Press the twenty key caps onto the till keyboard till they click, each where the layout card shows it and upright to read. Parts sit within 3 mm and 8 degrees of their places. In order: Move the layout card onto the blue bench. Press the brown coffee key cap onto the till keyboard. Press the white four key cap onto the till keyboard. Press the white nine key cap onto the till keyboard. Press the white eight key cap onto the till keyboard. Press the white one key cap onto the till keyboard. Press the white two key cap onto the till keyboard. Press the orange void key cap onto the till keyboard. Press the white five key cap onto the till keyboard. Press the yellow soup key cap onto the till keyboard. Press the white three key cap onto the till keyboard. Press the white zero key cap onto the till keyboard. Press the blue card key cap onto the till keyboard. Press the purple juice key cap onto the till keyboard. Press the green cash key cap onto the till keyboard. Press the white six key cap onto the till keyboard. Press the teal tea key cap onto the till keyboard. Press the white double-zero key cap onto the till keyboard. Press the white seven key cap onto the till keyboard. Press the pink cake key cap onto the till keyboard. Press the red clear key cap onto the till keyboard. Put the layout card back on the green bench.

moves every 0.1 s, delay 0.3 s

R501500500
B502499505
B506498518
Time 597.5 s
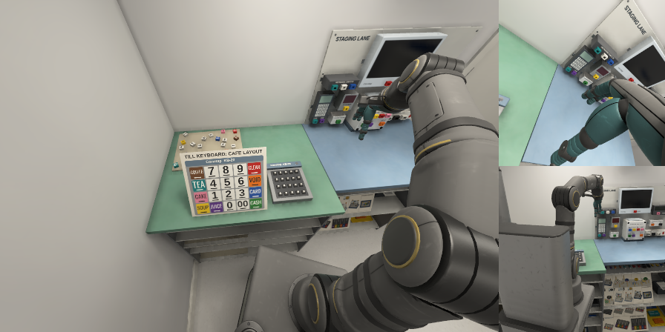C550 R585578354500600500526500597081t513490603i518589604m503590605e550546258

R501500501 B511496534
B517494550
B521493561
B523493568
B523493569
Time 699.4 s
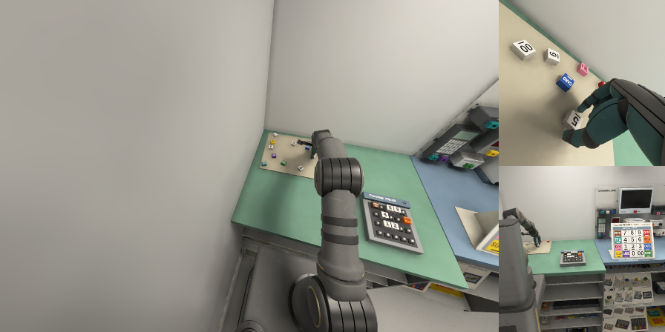C551 R582653395500600500556500583020t512517605i513562605m505536562e549574303

R500501500t500509500i500492500
Rt500512500i500488500
R501500500t500503499i500495499
R501495500t501514496i502488496m500500499
R501491500t503525490i504477490m500500497
R501484500t504532485i505471486
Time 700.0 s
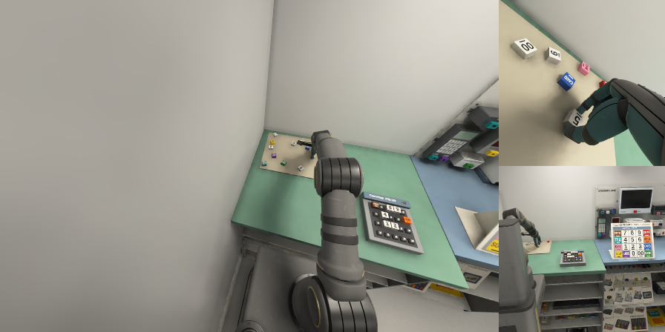C551 R582653395500600500556500583009t512524605i512555606m505536562e549574303

R501479499m500500497
R505474493500506501500i505470485m500500497
R509472485500514501500
R517474472500526500500m500500497
R523479462500536500500
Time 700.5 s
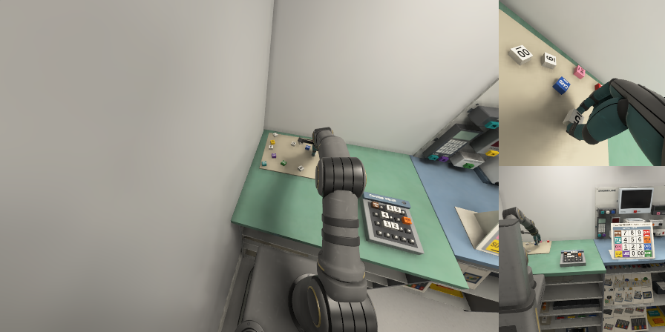C551 R582647395500600500556500583006t512527604i514554605m505536558e549571301

R529487453500546500500
R532494447499552500500t505530486m500501498
R534498444499555500500
R535500443499555499500
R535500443499555499500
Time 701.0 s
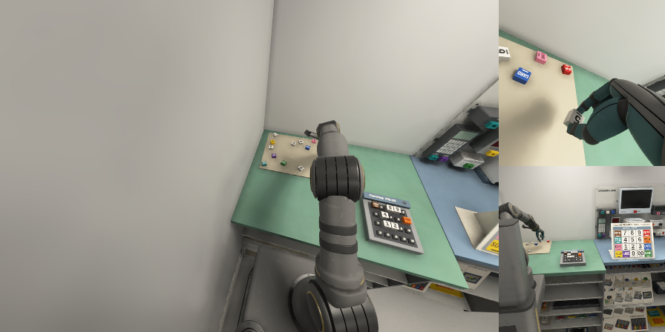C550 R593638377499600501592501539006t512527604i514554605m506537555e540566296

R535501443498556500500
R535500443499556500500
R535500443499556500500
R535500443499555500500
R534501444499555500500
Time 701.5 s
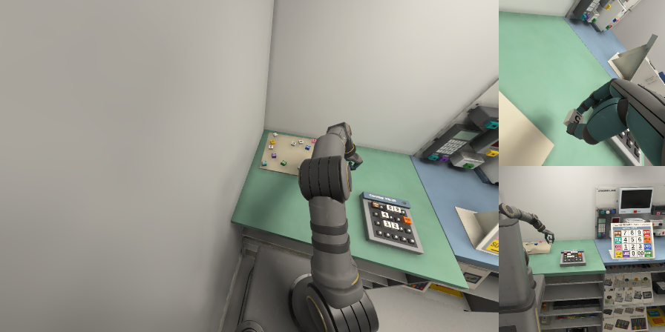C550 R607638355499600501593501465007t512526604i514554605m506537554e540569299

R535501443499556501500
R534500444499555501500
R532501447499551501500
R529502453499546500500
R523505463499536500500
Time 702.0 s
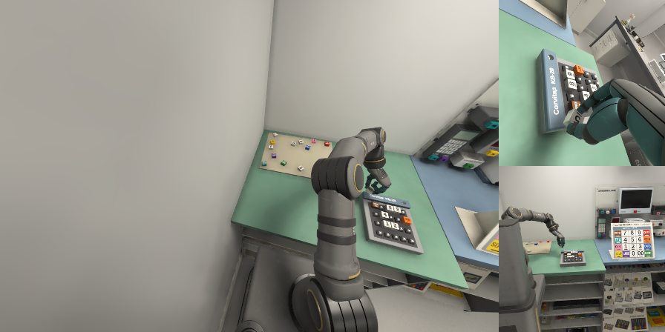C551 R622638329500600501534501406007t512526604i514554605m506537554e554575303

R516507474500526500500
R509509485500514501500t506530485m500501499
R504510494
R501507499
hold
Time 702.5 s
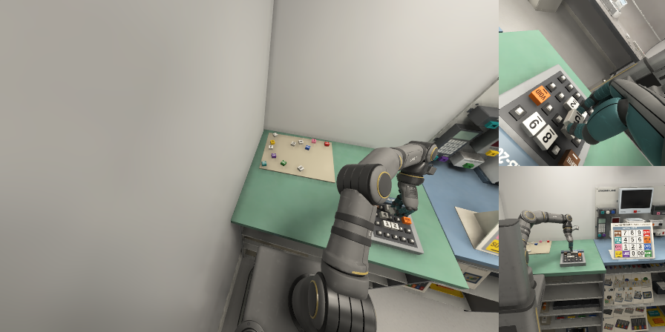C550 R632640312500600500475500403007t512526604i514554605m506537553e568580302

R500501500
hold
hold
hold
hold
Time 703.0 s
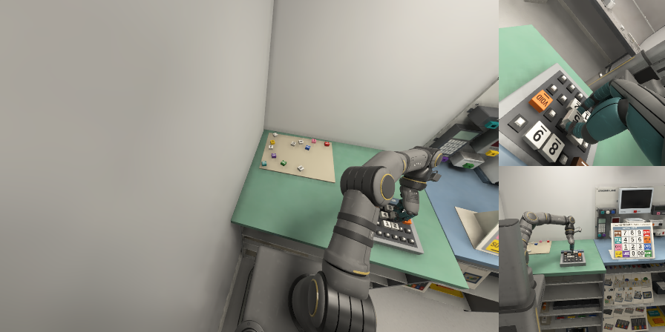C550 R633642311499600500473500404007t515527604i513554605m505538553e569581302

hold
R499500500t501530486
hold
hold
hold
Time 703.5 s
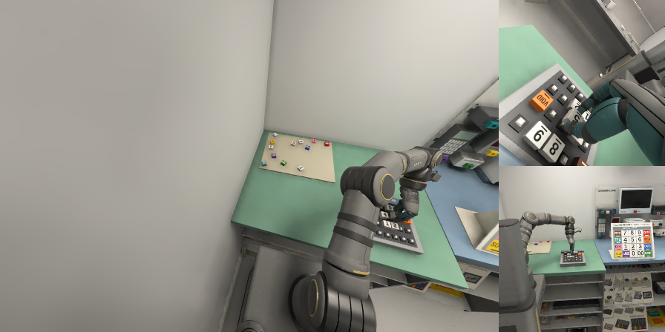C550 R633643311499600500473500404007t516527604i513554605m505538553e569581302

R501503501499499502500
R502508502498499504500
R502511502497499504500
R502510501497499502500
R501509501
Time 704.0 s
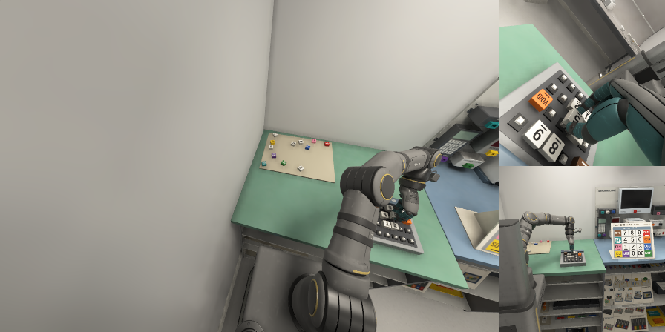C550 R633644311497600499474498404007t514526604i513554605m505538553e570583303

R500509500498500500500
R500510500
R500510500
hold
hold
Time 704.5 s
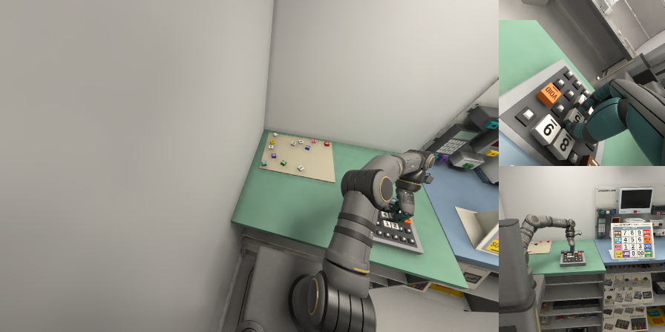C550 R633647312495600495474494404007t514526604i513554605m505538553e572586304

hold
R500504500t501516494i502484494
R500500500t500499500i500499500
R500499500i500501500
R500498500t500498500i501501500
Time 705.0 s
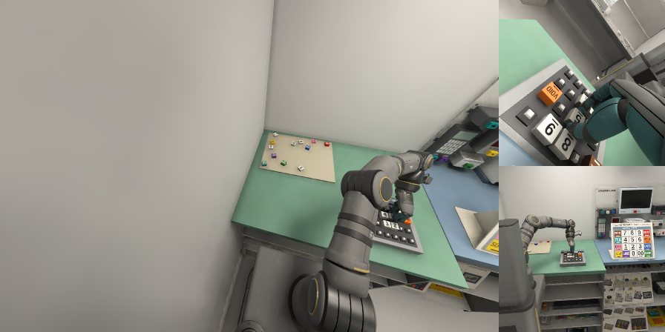C550 R633648312496600495474494404007t514527604i513555605m505538553e572587304

R500495500t500498500i500501500
R500490500t500497500i500502500
R500484500t500496500i500503500
R499479501500499500500i500502500
R494480507500493500500t500496500i500501500m500499504
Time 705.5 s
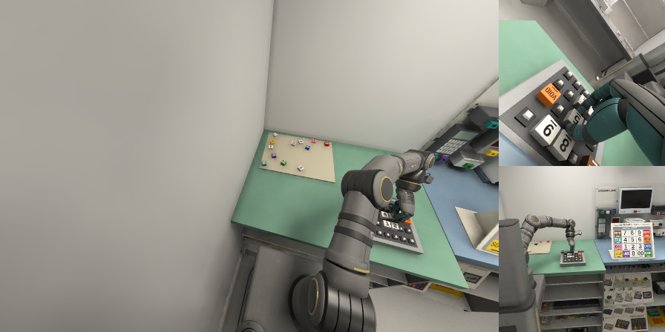C550 R633646311495600495474494404012t514524604i513557605m506538553e572586303

R486482516499485500500i500499500m500498506
R474489529499473500500t499499500m500498506
R464495540498463500500m500500505
R455499550498454500500m500500504
R449500555498449499500i500501500m500500502
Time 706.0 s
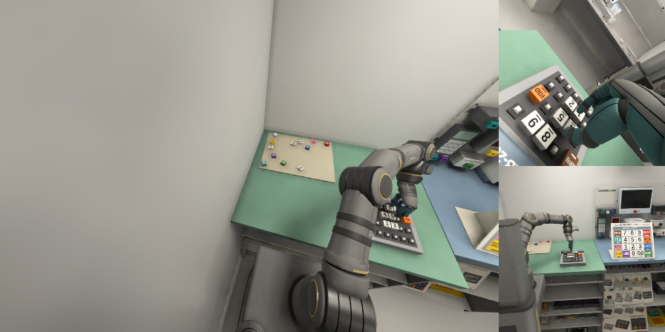C550 R629638317496600494490494401015t513519604i513559605m506536558e565581304

R446499558499445499500m500500502
R445499559499444498500
R446500559499444498500
R446500559500445498500
R447500558500445498500
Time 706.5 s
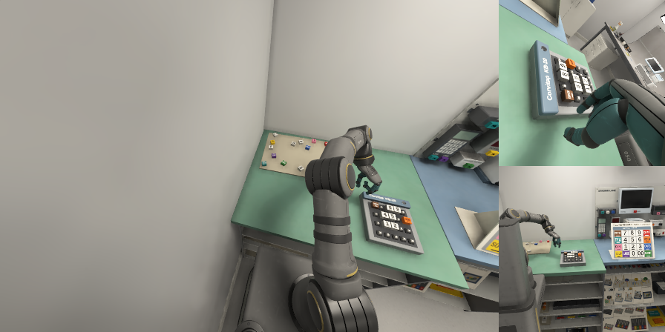C551 R607638341504600491563491423016t513520604i513559605m506536562e541574302

R447500558501445498500
R447500558501445498500
R447499558501445499500
R447500558501444499500
R448499558502444499500
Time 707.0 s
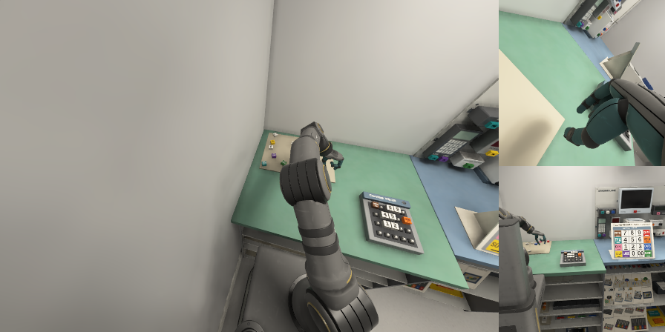C550 R583638367512599498599488498016t513520604i513560605m506536562e528569296

R449500558503444499500
R450501558503445500500
R450506559503444501500
R450512558502445501500
R454517555503448501500
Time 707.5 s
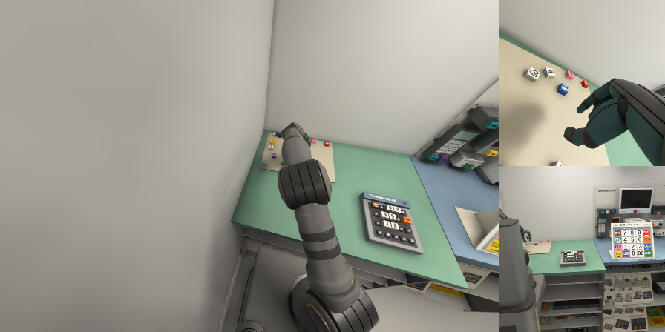C550 R559638394511599509565486575016t513520604i513560605m506536562e529568295

R459519550503454502500
R471516540503464502500
R483511530503474503500
R494506516502486502500
R501503507501494502500
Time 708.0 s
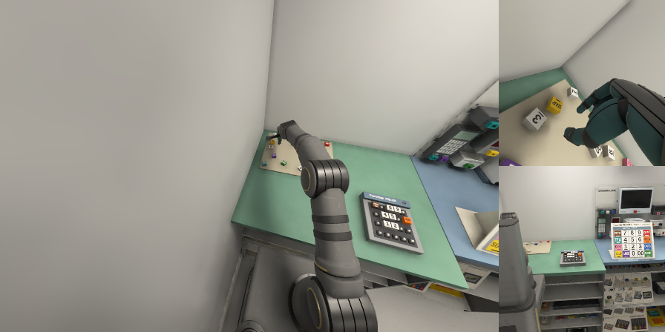C551 R536646417501599515495485599016t513520604i513560605m506536562e547584308

hold
hold
hold
hold
hold
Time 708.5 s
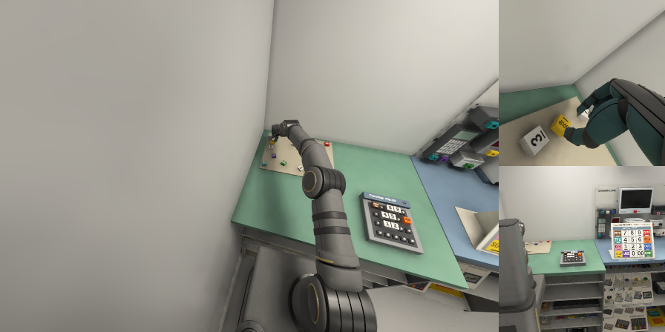C551 R534647421498599517483483597016t513520604i513560605m506536562e550593311

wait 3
R498506499t500497500i500502500
R496512498500499500500
R496515498
R498513499
R500508499
hold
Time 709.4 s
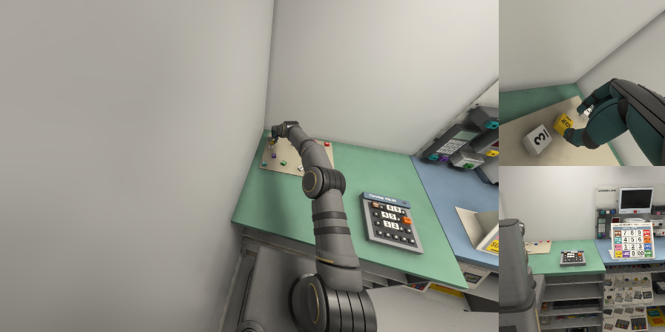C551 R534650421497599517483483597019t513518604i513561605m506536562e550594311

hold
R501499500
hold
hold
Rt500502500i500498500
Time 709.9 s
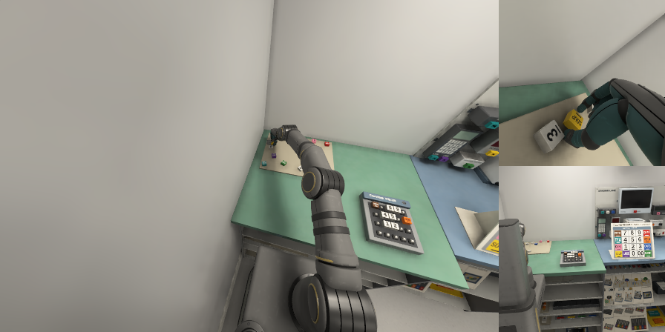C551 R533653421497599517482483597019t513517604i513562605m506536562e550595312

R501500500t500507500i500492500
Rt500511500i500489500
Rt500510500i500490500
R500496499t500503501i500499500
R500491499t501509497i502488496m500500499
R500484500t502521491i504476489m500500497
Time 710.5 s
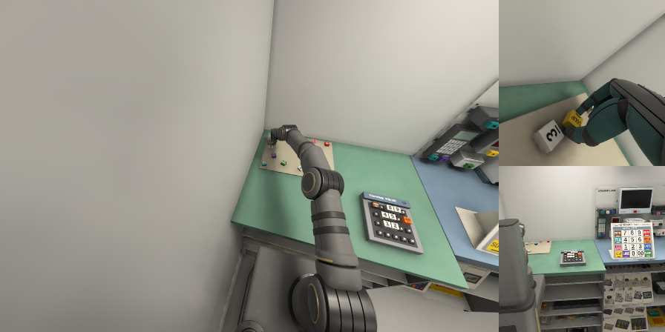C551 R533653421497599517482483597009t513523605i513555606m506536562e550595312

R501478499t504530486i506469484
R505474492500506500500t504530486i504471485m500500497
R511472483500513500500t506530486i503470484m500500497
R519474470499524500500
R527478459499534500500i505471485m500500497
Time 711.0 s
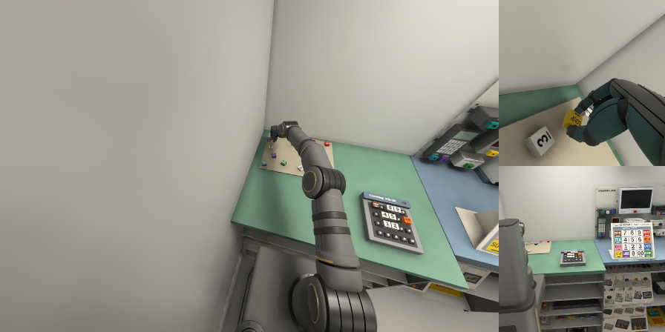C551 R533646420497599517484483597007t511525604i514552605m506536559e550590310

R535486449499543501500
R540492443499549501500
R543496440499552501500m500500498
R543497440499552500500
R543497440499552499500
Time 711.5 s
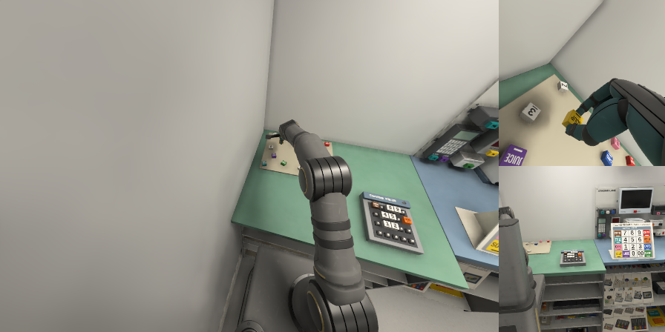C550 R547639399506599514542485590007t513525604i514552605m506537556e535568297

R542498440499552499500m500501498
R541499440498553500500
R541500440498552500500
R542501440498552500500
R541501440499552500500
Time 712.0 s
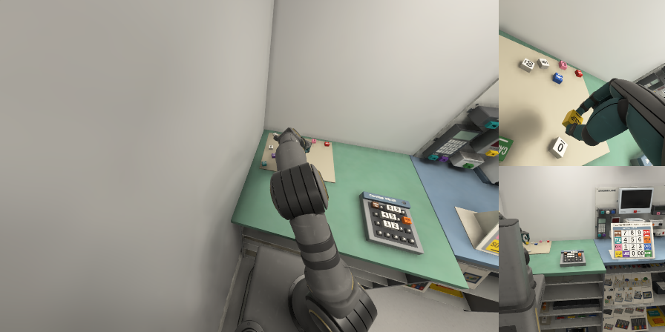C550 R564638375513599507591486540008t513525604i514552605m506537553e522565288

R542501439499552501500
R542500439499552501500
R542500440499552501500
R542500440499552501500
R542500440499552501500
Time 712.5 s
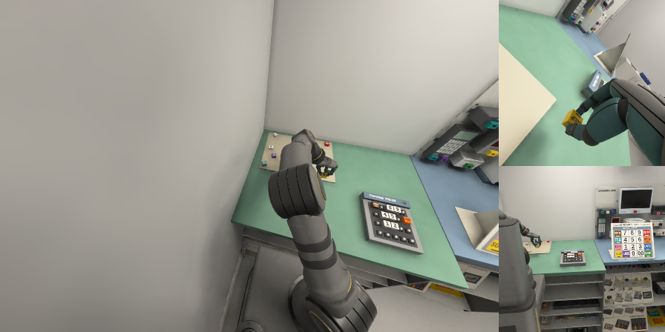C550 R583638348512599497592488463008t513525604i514552605m506538553e524565289

R542500439499552501500
R542500439499551501500
R542500440500550501500
R540501444500547501500
R536502450500543500500
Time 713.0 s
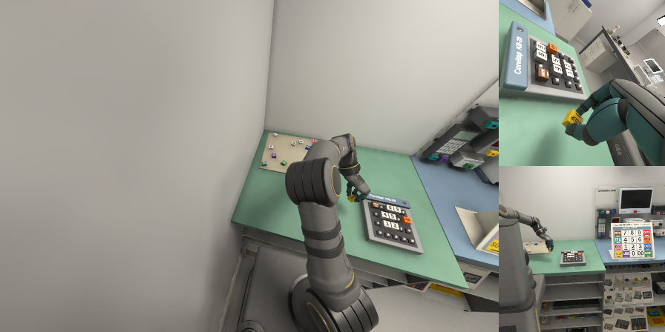C550 R601638320505599489537488408008t513525604i514552605m506538553e535568296

R528504460500534500500
R520507471500524500500
R511509484500513500500
R505510493
R501507499
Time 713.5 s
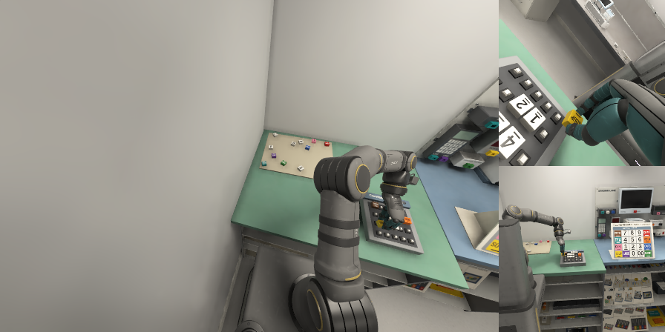C550 R615640299497599489477489403008t513525604i514552605m506538553e551572301

hold
hold
hold
hold
hold
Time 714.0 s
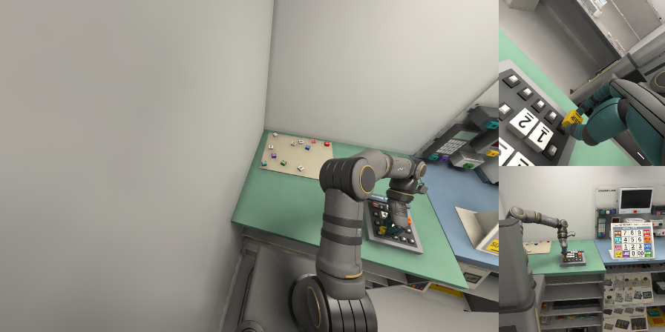C550 R616642298497599489473489404008t513525604i514552605m506538553e553573302

hold
R500500501
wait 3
R499503499502500500500
R499507498504500500500
R499510498
R500510499
R500510500
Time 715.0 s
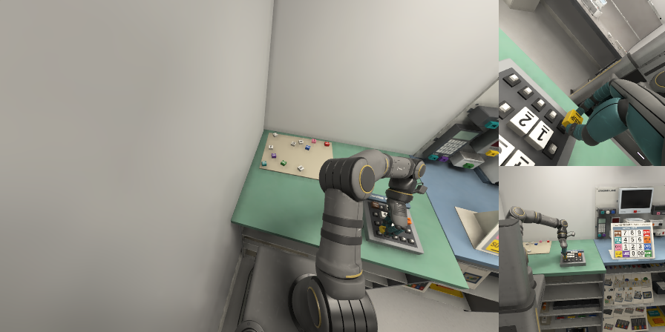C550 R616643298497599490473490404008t513525604i514552605m506538553e553573301

R500509500
R500509500
R500509500
R500509500
hold
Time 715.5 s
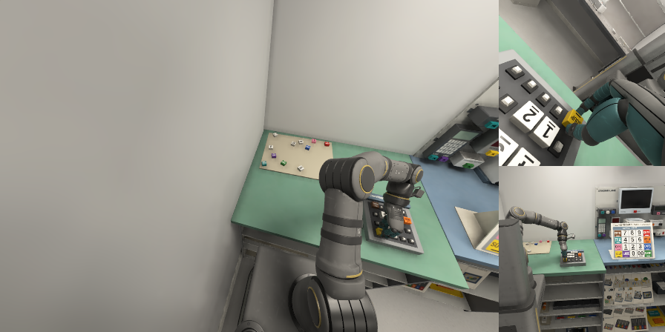C550 R616647297497600493473492404008t513525604i513552605m506538553e553574302

hold
R501503500t502523491i504476489
R501500500t500508498i501491498
R501499500t500499500i500501500
R500498501i500501500
R500495500t500499500i500501500
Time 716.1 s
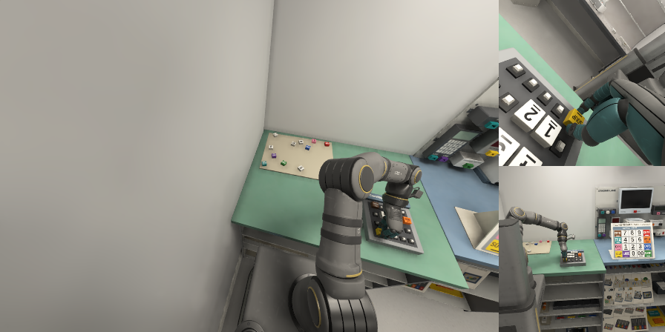C550 R616648297497600493473492404008t513524604i513553605m506538553e554574302

R500490500t500498500i500501500
R500484500t500497500i500503500
R499479501500499500500t501497500
R495480507500494500500t500498500m500499504
R489483516500487499500m500498506
